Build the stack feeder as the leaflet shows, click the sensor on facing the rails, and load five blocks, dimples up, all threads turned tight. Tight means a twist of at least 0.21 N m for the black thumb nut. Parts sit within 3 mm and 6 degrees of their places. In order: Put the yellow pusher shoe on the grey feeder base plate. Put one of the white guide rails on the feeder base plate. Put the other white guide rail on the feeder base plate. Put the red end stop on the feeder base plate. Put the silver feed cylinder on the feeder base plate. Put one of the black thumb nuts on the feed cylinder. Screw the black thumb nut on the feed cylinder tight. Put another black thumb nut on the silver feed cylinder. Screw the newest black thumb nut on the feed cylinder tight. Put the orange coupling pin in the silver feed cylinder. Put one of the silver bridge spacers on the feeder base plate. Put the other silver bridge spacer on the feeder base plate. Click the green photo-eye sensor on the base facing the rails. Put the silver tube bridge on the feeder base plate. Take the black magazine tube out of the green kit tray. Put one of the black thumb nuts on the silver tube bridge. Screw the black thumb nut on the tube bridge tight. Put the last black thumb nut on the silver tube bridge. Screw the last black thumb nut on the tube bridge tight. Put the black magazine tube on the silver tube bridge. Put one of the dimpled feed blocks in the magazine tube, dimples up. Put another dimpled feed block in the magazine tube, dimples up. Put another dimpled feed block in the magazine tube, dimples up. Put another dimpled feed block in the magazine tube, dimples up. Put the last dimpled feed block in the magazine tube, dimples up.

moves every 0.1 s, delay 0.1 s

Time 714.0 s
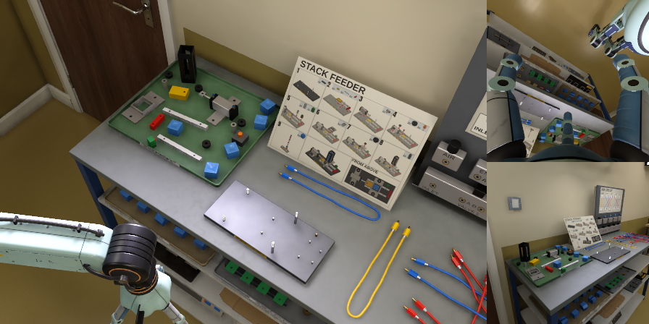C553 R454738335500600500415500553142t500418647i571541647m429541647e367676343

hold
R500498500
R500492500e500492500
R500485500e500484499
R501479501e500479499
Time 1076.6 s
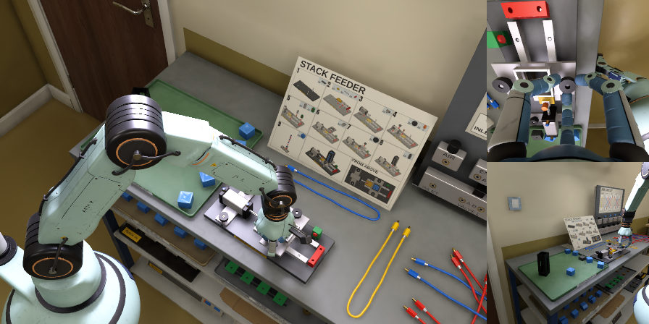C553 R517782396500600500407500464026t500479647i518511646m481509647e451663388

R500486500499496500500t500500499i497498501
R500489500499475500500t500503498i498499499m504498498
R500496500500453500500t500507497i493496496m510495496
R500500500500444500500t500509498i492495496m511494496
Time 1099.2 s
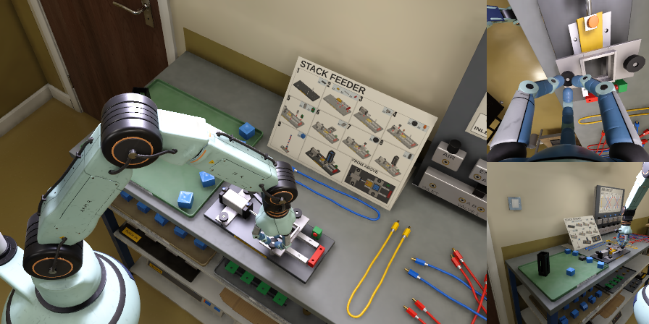C553 R517779396500600500593500536014t500485647i513508647m487508647e450662388

R500500500500443500500
R500500500500442500500
R500501500500443500500
R500501500499443500500
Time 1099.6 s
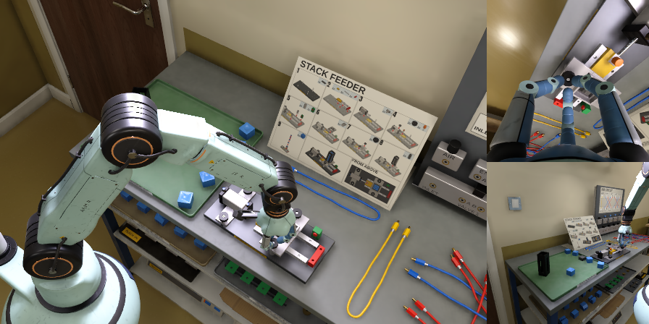C553 R517779396500600500533500594014t500485647i513508647m487508647e450662388

R500500500499443500500
R499500500500443500500
R500500500500443500500
R500500500500447500500
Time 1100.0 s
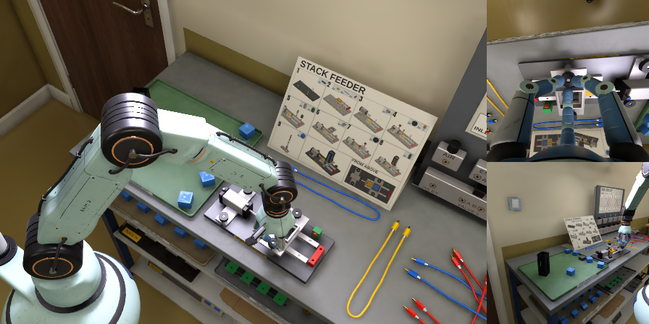C553 R517779396500600500458500591014t500485647i513508647m487508647e450662388

R500500500500466500500
R500500500499488500500
hold
R500500500500500500500
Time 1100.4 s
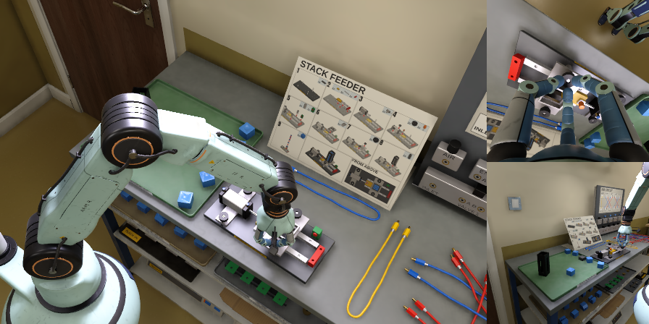C553 R517779396500600499419500559014t500485647i513508647m487508647e450662388

hold
hold
R500500500500476500500
R500501500500456500500
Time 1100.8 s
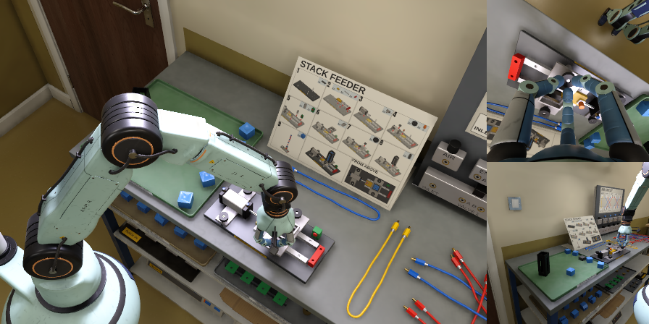C553 R517779396500600500416500554014t500485647i513508647m487508647e450662388

R500506500500468500500
R500510500
R500508500
Ri500499499m499501501
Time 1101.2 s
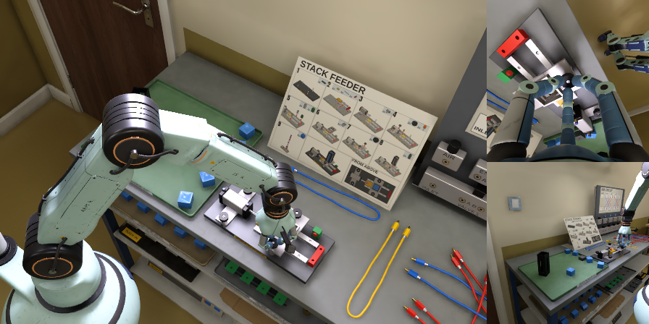C553 R517780397500600500402500518014t500485647i513508647m488507646e451662389

R500507499
hold
R500507499499504500500m498502502
R500506499499525500500
R500505499500547500500
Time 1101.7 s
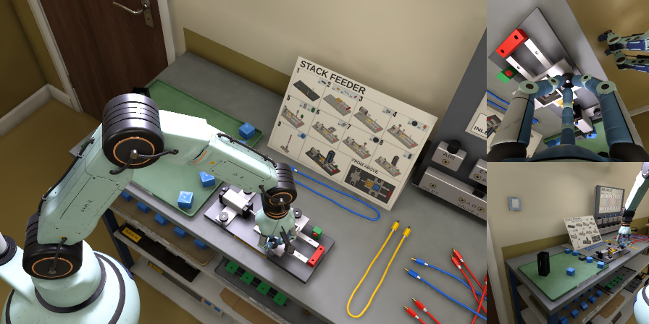C553 R517781397500600500402500520014t500485647i514508647m488507645e451662389

R501505499500556500500i499500500m497502503
R501505499500558501500
R500505499500559501500i498500500m496501503
R500505499499558500500
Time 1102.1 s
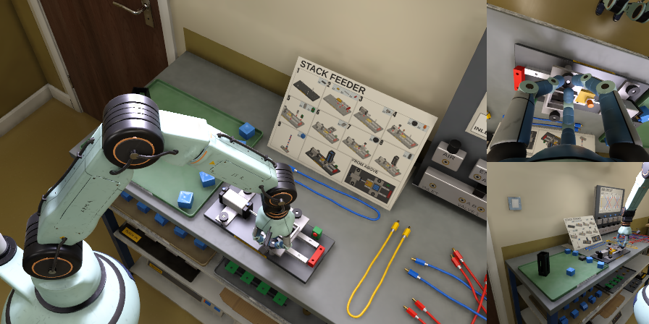C553 R517781397500600500444500583014t500485647i514507647m489508645e451662388

R500505500499559500500m495501503
R500505500500560501500
R500505499500559501500i497501499m494501504
R500505499500559500500
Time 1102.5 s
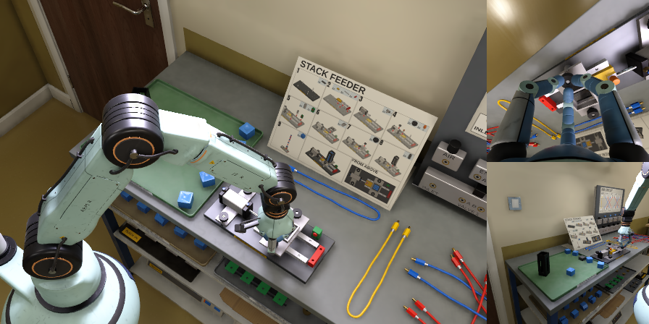C553 R517781397500600500538500592014t500485647i514507647m489508646e451662389

R500505500500559500500
R500505499500559501500m493502504
R500506499501559501500m492502504
R500506499501558501500
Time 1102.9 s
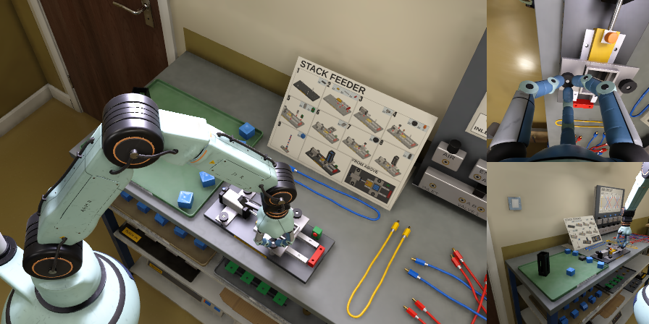C553 R517781397500600500596500529013t500485647i513508647m489506646e451662389

R499506500500559501500m491503504
R499506500500559501500i498499499
R499506500501558500500m490504504
R499506500501559500500
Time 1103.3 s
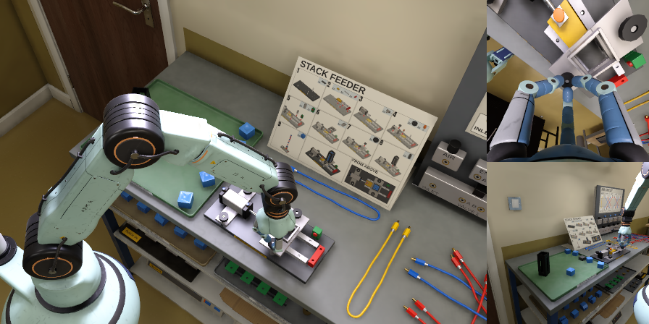C553 R517781396500600499589500455013t500485647i513508646m489506646e451662389

R499506500500559501500i500499500m489503505
R499506500500559501500i501500501
R498506501501559500500
R498506501501559500500m487500505
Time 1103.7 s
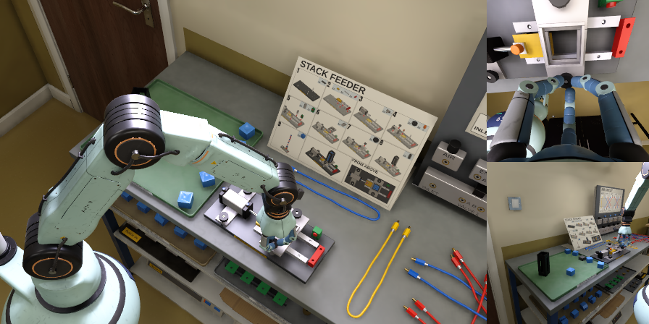C553 R518781396500600499523499403013t500484647i512508646m490511646e451662389

R498506501500560500500i501500500m486500505
R499506502500559500500m485500506
R499506502501559500500m484499506
R499506502501555500500m481496506
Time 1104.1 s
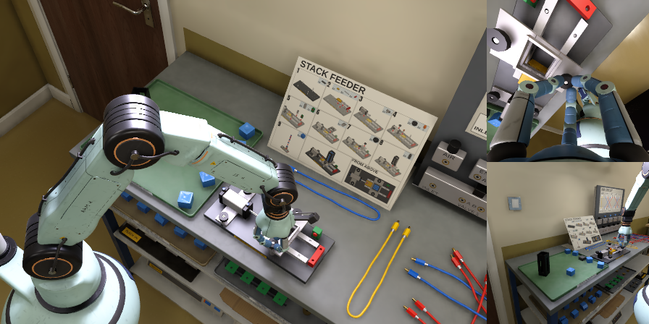C553 R517781396500600499439499420014t500485647i513508647m492512645e451662388

R500506502500536500500m479495506
Rm479496506
R501506502500503500500m479498506
Rm479497506
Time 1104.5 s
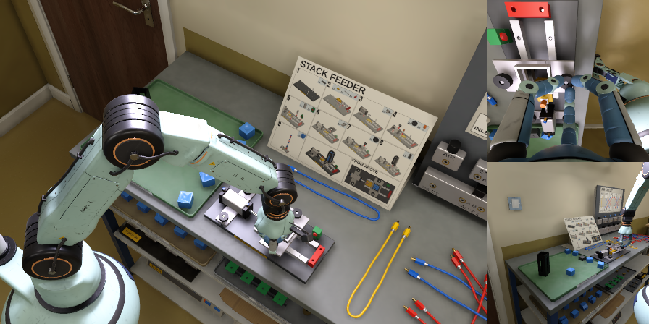C553 R517781396500600500408499461013t500485647i513508647m491509646e451662388

R501505502t500494500i505503500m473500505
R501501503t500492500i507504500m470502504
R500497503500497500500m468503503
R500498502500480500500m489505500
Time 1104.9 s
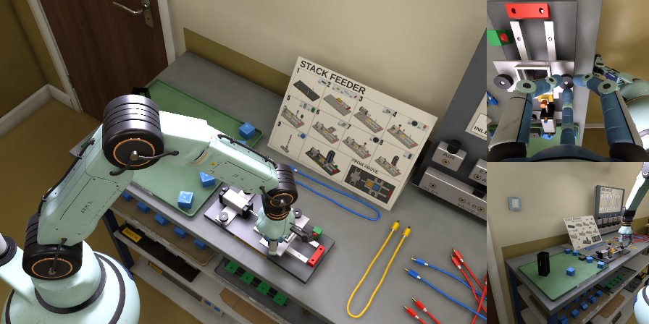C553 R517780396499600500408499461026t500480647i517510647m477507649e451662388

R500498500500461499500m511503498
R500499499500453500500m517501498
R500500500500452500500m513500498
R500501500500452500500m507499499
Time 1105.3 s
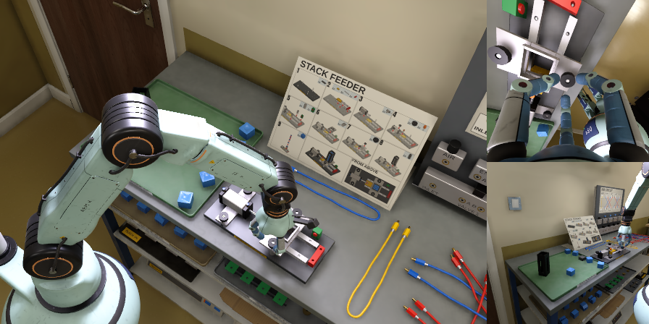C553 R517779396499600500444499417034t500477647i520512647m475512648e450662388

R500500500500451500500
R500500500500452500500
R500500500500452500500
R500500500500451500500
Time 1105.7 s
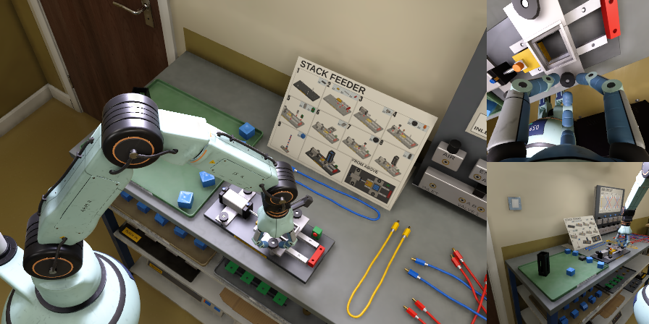C553 R517780397500600500506500400031t500477647i520512647m479511647e450662388

R500501500500455500500
R500508499500472500500
R500514499500490500500
R500510500
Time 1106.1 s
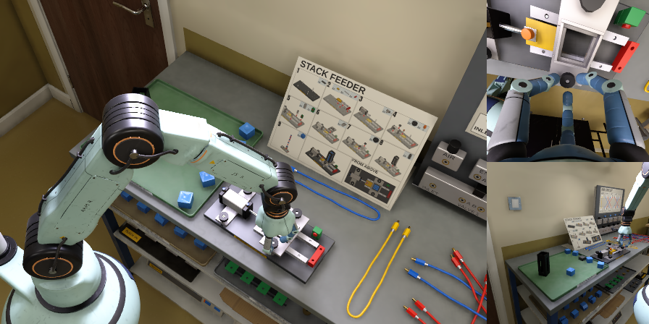C553 R517781396500600500562500422031t500477647i520512647m480511647e451662389

hold
hold
hold
Rt500505500i496497500m505497500
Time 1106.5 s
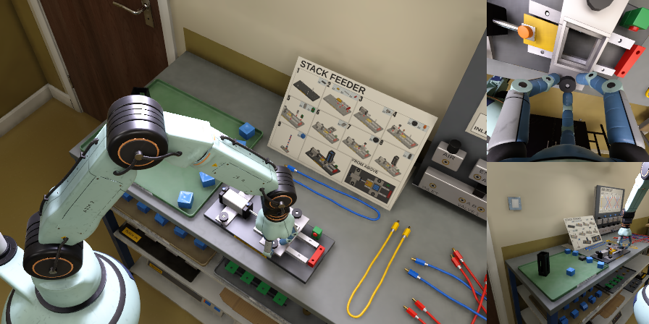C553 R517783396500600500563500423031t500477647i520512647m480511647e452663389

hold
Rt500506500i495497500m506497500
Rt500502499i499499499m502499499
Rt500513493i484491491m516491490
Rt500524486i471483479m530483478
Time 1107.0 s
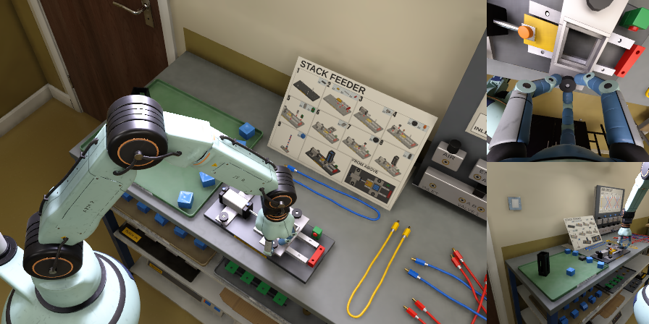C553 R517783397500600500563500423024t500480648i518510647m483510648e452663389

Rt500532479i463478468m537478467
Rt500531480i465478470m536478469
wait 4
R500498500
hold
hold
R500498500500506500500
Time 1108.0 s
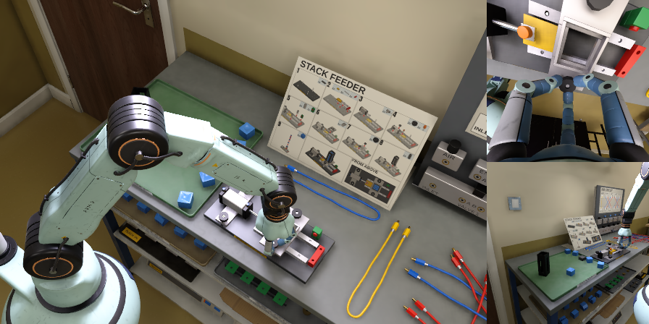C553 R517784397500600500563500422019t500482646i515510646m485509646e452663389

R500498500500513500500
R500498500500515500500
R500498500500515500500m533476469
R501498500500516500500
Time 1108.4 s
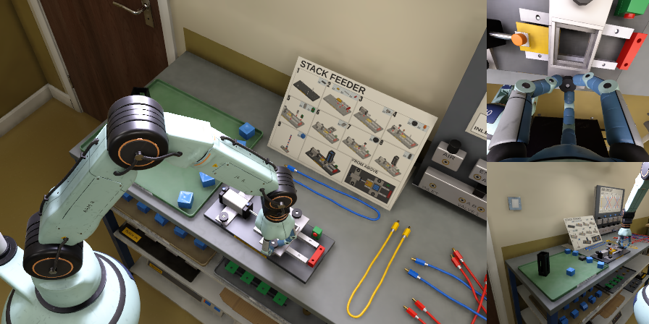C553 R517784396500600500548500412019t500482646i516508646m487511646e452663389

R501498500500516500500
R501498501500516500500m532475470
R501498501500515499500
R501498500500515499500
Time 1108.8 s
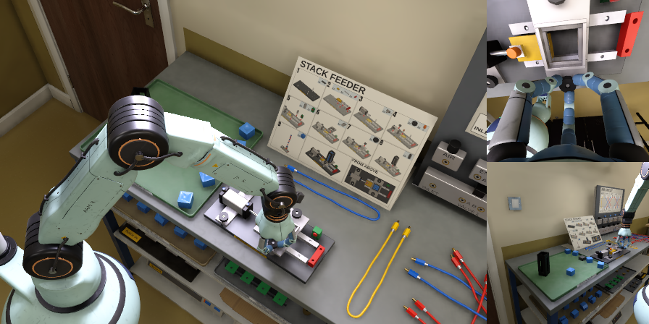C553 R517784396499600500526500404019t500482646i516508646m487511646e452664389

R501498500500516500500i464481470m531474470
R501498500500516500500
R501498500500515500500
R501498501500511500500i463482470m530473470
